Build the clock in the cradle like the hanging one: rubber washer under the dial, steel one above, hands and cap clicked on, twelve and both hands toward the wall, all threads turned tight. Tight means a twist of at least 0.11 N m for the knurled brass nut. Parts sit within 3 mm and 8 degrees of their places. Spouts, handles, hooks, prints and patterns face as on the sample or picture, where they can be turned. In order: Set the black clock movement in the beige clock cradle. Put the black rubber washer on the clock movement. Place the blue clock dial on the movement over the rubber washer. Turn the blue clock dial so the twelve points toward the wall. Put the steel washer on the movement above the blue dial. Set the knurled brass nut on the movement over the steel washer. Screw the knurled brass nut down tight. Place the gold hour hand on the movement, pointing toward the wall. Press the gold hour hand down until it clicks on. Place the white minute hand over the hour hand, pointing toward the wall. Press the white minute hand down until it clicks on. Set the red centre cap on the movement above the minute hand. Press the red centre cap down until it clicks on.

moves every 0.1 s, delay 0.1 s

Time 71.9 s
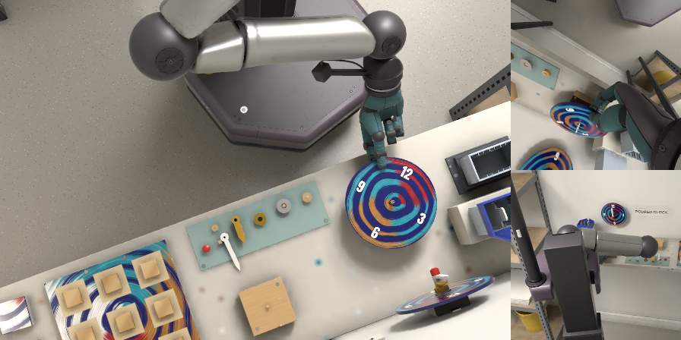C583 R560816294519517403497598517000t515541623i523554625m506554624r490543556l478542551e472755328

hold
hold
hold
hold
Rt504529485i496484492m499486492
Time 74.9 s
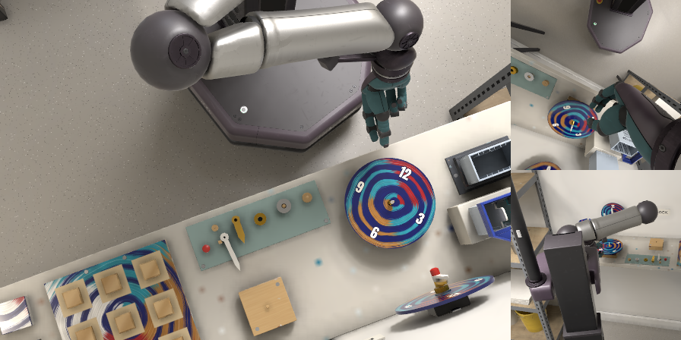C583 R559803303517548414491588547018t515530625i524564626m506563625r490541565l479539560e479718316

hold
R500498500
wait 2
R500499501
hold
R500499501500500501500
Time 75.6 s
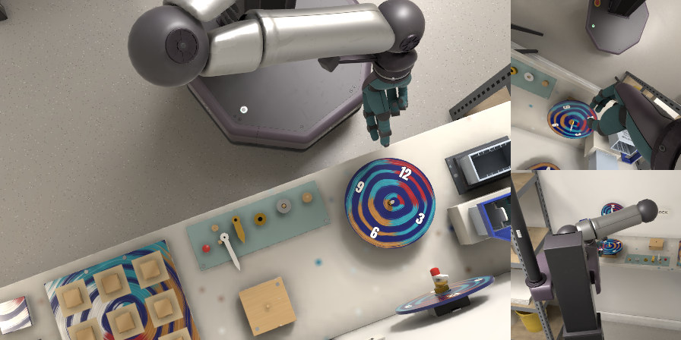C583 R559802303517549415491587548018t515530625i524564626m506563625r490541565l479539560e478716316

hold
hold
hold
hold
Rt500496501i500505501m500498498
Rt499484502i498518502m499487487
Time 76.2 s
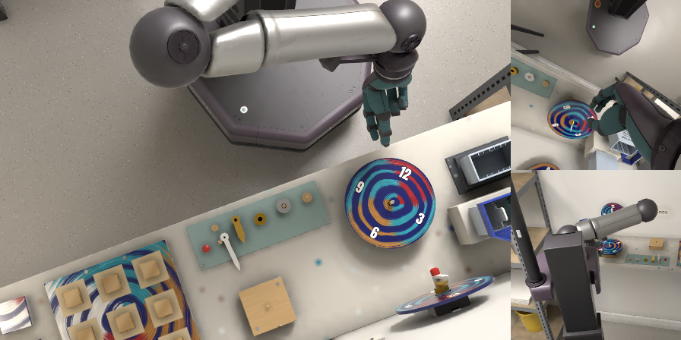C583 R559802303517550415490587549018t515530625i524564626m506563625r490541565l479539560e479716316

Rt500470501i497532501m499480469
Rt500465498i493533497m500486462
Rt501474496i494522495m501496470
Ri495510497m501499484
Rm501498493
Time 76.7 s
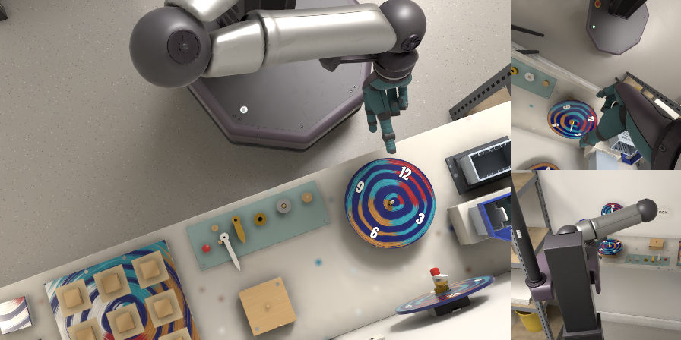C583 R559802303517550415490587549068t515490623i516603625m506544579r490541565l479539560e479716316

Rm500500495
Rt500499500
R500499500
R501499497499500499500
R502498493497499499500
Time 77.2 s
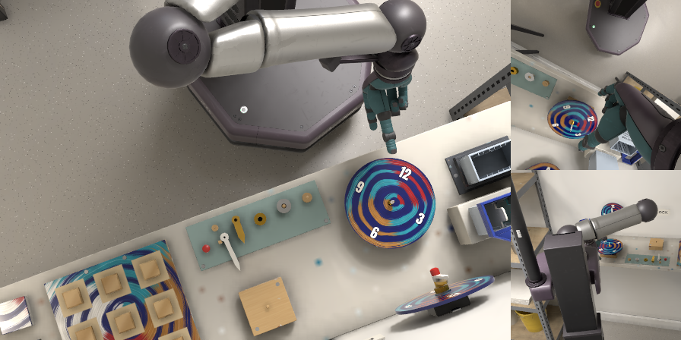C583 R559802303517549415490587548072t515488623i515606624m506544574r490541565l479539560e479716316

R503497487494497499500
R505495481491496499500e504494498
R506494476488494499500
R508491471485493499500
R509489467483492499500e504495498
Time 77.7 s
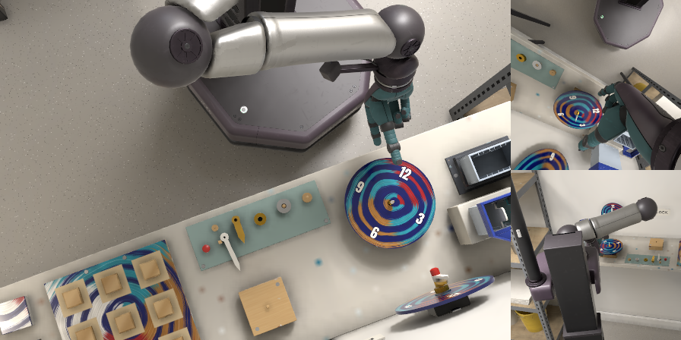C583 R561800295522538410489592537072t515488623i515606624m506544574r490541565l479539560e479715316

R511486463481490500500e506492497
R514482461479488500500e507491497
R515479460477486501500e507490497
R518476460475483501500e506489498
R519474462473481502500e509488497
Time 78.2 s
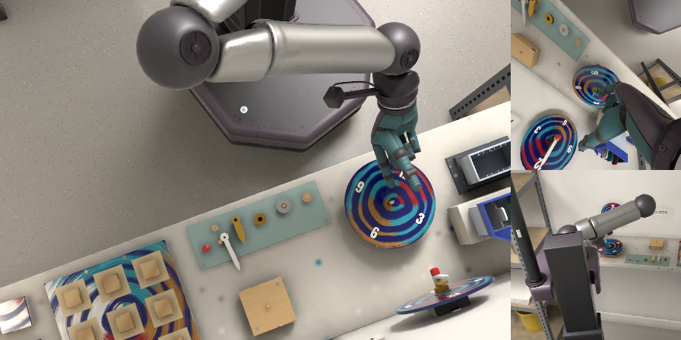C583 R567792279537512408485599506072t515488623i515606624m506544574r490541565l479539560e482711314

R522472465472479503500e509488497
R524471469471477505500e509488497
R526470474470475507500e509489497
R527471481470473509500e509489498
R528473488469472510500e509487497
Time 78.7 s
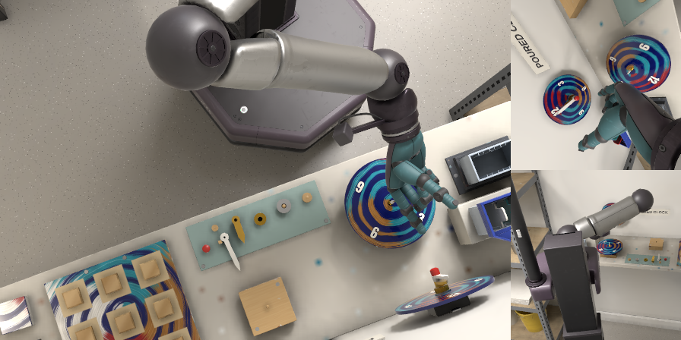C583 R577779266565482426482591462072t515488623i515606624m506544574r490541565l479539560e486706313

R527477495470470512500e511487498
R527482502470469514500e511486498
R525486507470468516500e510485499
R521491510469468519500e510485500
R516494512467468521500e509483501
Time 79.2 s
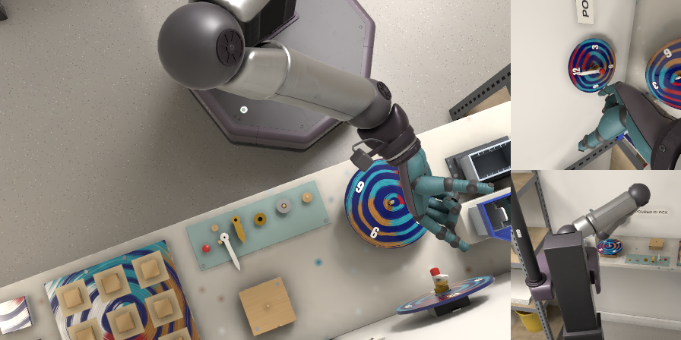C583 R589772268592476469491564424072t515488623i515606624m506544574r490541565l479539560e490701312

R510499513467468522500e511482501
R505504514467469523500e512481501
R499510514469469524500e511481502
R494515514470470525500e512482502
R488519512471471526500e510482503
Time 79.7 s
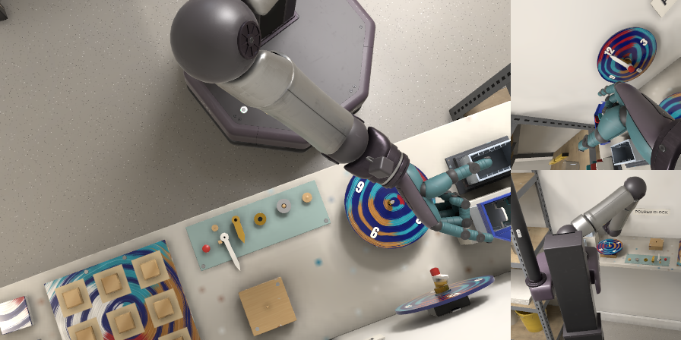C583 R591775274598506517515526404072t515488623i515606624m506544574r490541565l479539560e494693313

R482522510472473526500e510483503
R478524508474475525500e509484504
R474524505477476525500e509485504
R471523502479478523500e509486504
R469521499480479522500e508487503
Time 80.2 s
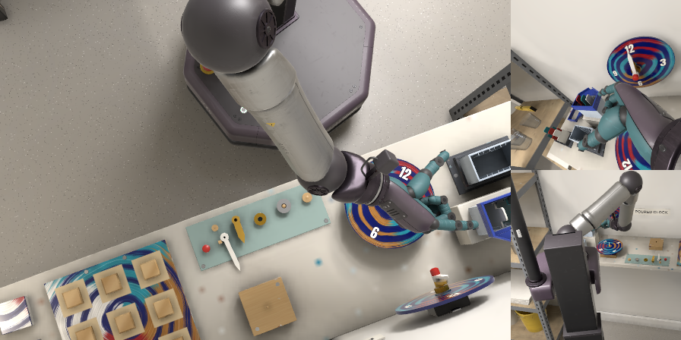C583 R582786278578548539543503410072t515488623i515606624m506544574r490541565l479539560e498687314

R469519498482482520500e507489503
R470516497485484519500e506489503
R472514496487486517500e506491503
R475511495489488514500e506492502
R479508495491490512500e505494502
